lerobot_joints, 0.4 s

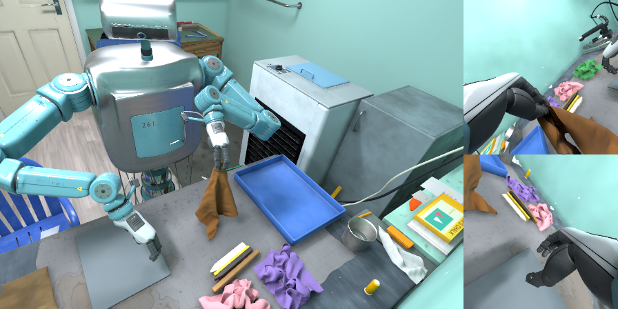R joints 82 55 -94 118 44 -55 55, 489 -185 89, 0 0 -100, 93 37 0, 50, tips 15 14 125, 21 79 125, 4 79 126. L joints 65 28 -58 144 20 -112 66, 433 82 255, 34 -6 -94, -93 14 -34, 0, tips 13 -41 124, 22 -51 126, 4 -53 124. Torso joints 297. Base. Camera 945 -253 814, -62 46 -64, 53 84 9
{"right_j1.pos": 82.1, "right_j2.pos": 55.3, "right_j3.pos": -93.8, "right_j4.pos": 118.0, "right_j5.pos": 44.3, "right_j6.pos": -54.5, "right_j7.pos": 54.7, "right_grip.pos": 52, "right_thumb_x.pos": 14.5, "right_thumb_y.pos": 14.1, "right_thumb_z.pos": 124.6, "right_index_x.pos": 21.4, "right_index_y.pos": 78.9, "right_index_z.pos": 125.2, "right_middle_x.pos": 3.9, "right_middle_y.pos": 79.2, "right_middle_z.pos": 125.5, "left_j1.pos": 65.2, "left_j2.pos": 28.1, "left_j3.pos": -57.9, "left_j4.pos": 143.8, "left_j5.pos": 20.1, "left_j6.pos": -111.7, "left_j7.pos": 66.1, "left_grip.pos": 0, "left_thumb_x.pos": 13.2, "left_thumb_y.pos": -41.4, "left_thumb_z.pos": 124.2, "left_index_x.pos": 22.2, "left_index_y.pos": -50.9, "left_index_z.pos": 125.9, "left_middle_x.pos": 4.4, "left_middle_y.pos": -53.5, "left_middle_z.pos": 123.7, "t1.pos": 297.2, "forward.pos": 0.0, "left.pos": 0.0, "turn_left.pos": 0.0}

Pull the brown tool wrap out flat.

{"right_j1.pos": 82.1, "right_j2.pos": 55.3, "right_j3.pos": -93.8, "right_j4.pos": 118.0, "right_j5.pos": 44.3, "right_j6.pos": -54.5, "right_j7.pos": 54.7, "right_grip.pos": 52, "right_thumb_x.pos": 14.6, "right_thumb_y.pos": 13.8, "right_thumb_z.pos": 124.6, "right_index_x.pos": 21.4, "right_index_y.pos": 79.0, "right_index_z.pos": 125.1, "right_middle_x.pos": 3.9, "right_middle_y.pos": 79.3, "right_middle_z.pos": 125.5, "left_j1.pos": 65.2, "left_j2.pos": 28.1, "left_j3.pos": -57.9, "left_j4.pos": 143.9, "left_j5.pos": 20.2, "left_j6.pos": -111.7, "left_j7.pos": 66.1, "left_grip.pos": 0, "left_thumb_x.pos": 18.7, "left_thumb_y.pos": -67.9, "left_thumb_z.pos": 111.6, "left_index_x.pos": 18.5, "left_index_y.pos": -30.0, "left_index_z.pos": 115.9, "left_middle_x.pos": 4.9, "left_middle_y.pos": -49.2, "left_middle_z.pos": 121.2, "t1.pos": 297.2, "forward.pos": -0.2, "left.pos": 0.0, "turn_left.pos": 0.0}
